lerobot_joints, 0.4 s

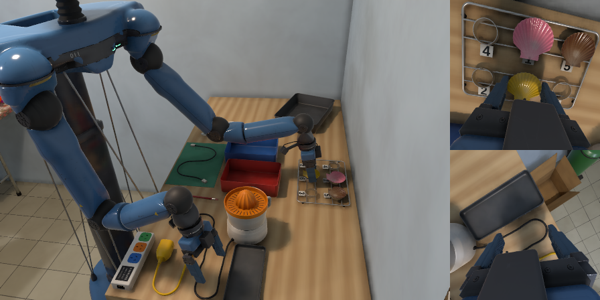R joints -8 11 112 -3 -103 7, 546 -160 881, 34 0 -94, 0 -100 0, 94. L joints 20 34 69 0 -91 0, 641 423 838, 20 7 -98, 34 -94 0, 68. Torso joints 636. Base. Camera 968 -679 1700, -46 70 -55, 86 51 -7
{"right_j1.pos": -8.1, "right_j2.pos": 11.0, "right_j3.pos": 111.5, "right_j4.pos": -3.0, "right_j5.pos": -102.7, "right_j6.pos": 7.0, "right_grip.pos": 100, "left_j1.pos": 20.4, "left_j2.pos": 33.9, "left_j3.pos": 69.4, "left_j4.pos": 0.2, "left_j5.pos": -91.1, "left_j6.pos": -0.4, "left_grip.pos": 72, "t1.pos": 636.3, "forward.pos": 0.0, "left.pos": 0.0, "turn_left.pos": 0.0}

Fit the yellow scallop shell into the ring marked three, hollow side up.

{"right_j1.pos": -8.1, "right_j2.pos": 11.0, "right_j3.pos": 111.5, "right_j4.pos": -3.0, "right_j5.pos": -102.7, "right_j6.pos": 7.0, "right_grip.pos": 100, "left_j1.pos": 14.3, "left_j2.pos": 35.3, "left_j3.pos": 72.4, "left_j4.pos": -1.1, "left_j5.pos": -95.7, "left_j6.pos": 5.4, "left_grip.pos": 69, "t1.pos": 636.2, "forward.pos": 0.1, "left.pos": 0.0, "turn_left.pos": 0.0}
